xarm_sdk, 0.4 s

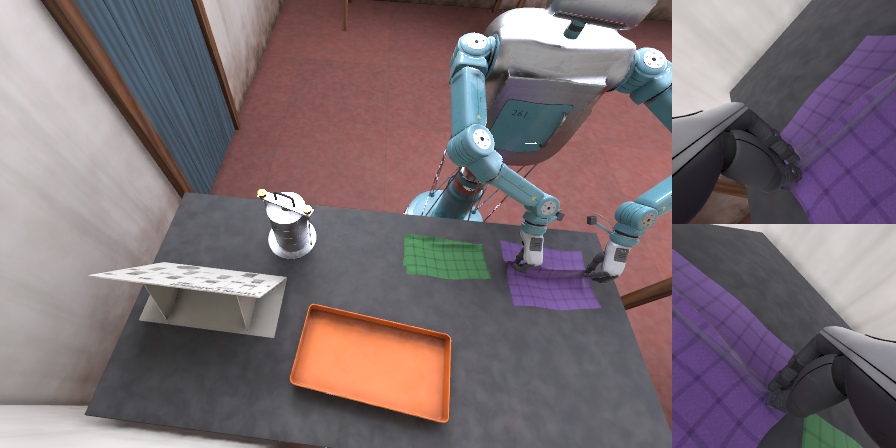R 532 29 45, 1 0 -100, 100 4 1, 0, tips 14 34 125, 20 47 125, 5 46 125. L 533 251 46, 1 0 -100, -100 5 -1, 0, tips 15 -36 125, 22 -49 125, 4 -46 125. Base. Camera 1011 -524 965, -51 -6 -86, -14 99 2
right.set_servo_cartesian([532.3, 28.6, 45.4, 179.4, 0.0, 92.6])
right.set_gripper_position(0)
right.move_thumb(14.3, 34.2, 124.9)
right.move_index(20.3, 47.4, 124.6)
right.move_middle(4.6, 46.3, 124.7)
left.set_servo_cartesian([533.1, 250.7, 45.6, -179.4, 0.1, -92.9])
left.set_gripper_position(0)
left.move_thumb(15.3, -36.5, 124.8)
left.move_index(22.0, -49.1, 125.1)
left.move_middle(4.0, -46.3, 125.3)
base.move(0.0, 0.0, 0.0)

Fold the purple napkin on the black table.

right.set_servo_cartesian([535.5, 28.2, 50.5, 179.8, 0.0, 92.6])
right.move_thumb(16.4, 48.4, 120.6)
right.move_index(19.8, 40.5, 122.1)
right.move_middle(4.3, 43.5, 123.5)
left.set_servo_cartesian([536.1, 251.2, 50.7, -179.6, 0.0, -92.9])
left.move_thumb(15.8, -50.0, 120.4)
left.move_index(20.4, -41.0, 121.9)
left.move_middle(4.4, -43.2, 123.5)
